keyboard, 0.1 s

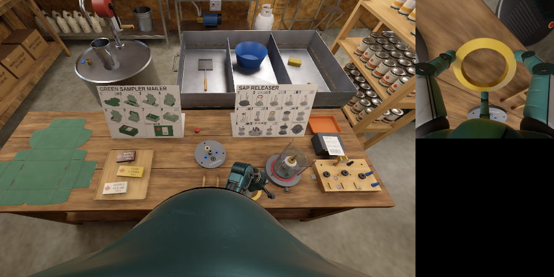R 194 818 245, 0 100 0, -99 0 -17, 113, tips 0 -65 153, 57 33 153, -54 31 153. Base. Head 1 57. Camera 860, 0 84 54, 100 0 0

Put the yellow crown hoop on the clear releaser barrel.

> d3 r23 w1 x15 middle 1 1 0
